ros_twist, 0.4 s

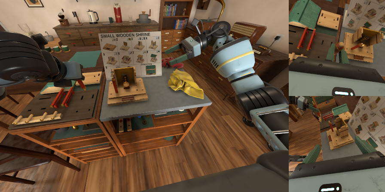R 657 -217 1027, 14 88 -45, 99 -16 -1, 110. L 588 196 1001, 71 1 -71, 1 -100 0, 15. Base. Head -10 46. Camera 218 -14 1233, 68 -12 -72, -17 -98 0

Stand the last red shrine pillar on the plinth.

right_twist: {linear: {x: 0.000, y: 0.000, z: 0.000}, angular: {x: 0.00, y: 0.00, z: 0.00}}
right_gripper: {position: 0.110}
left_twist: {linear: {x: 0.067, y: -0.226, z: 0.019}, angular: {x: 0.00, y: 0.00, z: 0.00}}
left_gripper: {position: 0.000}
cmd_vel: {linear: {x: 0.000, y: 0.000}, angular: {z: 0.000}}
head: {pan: 0.00, tilt: 0.00}
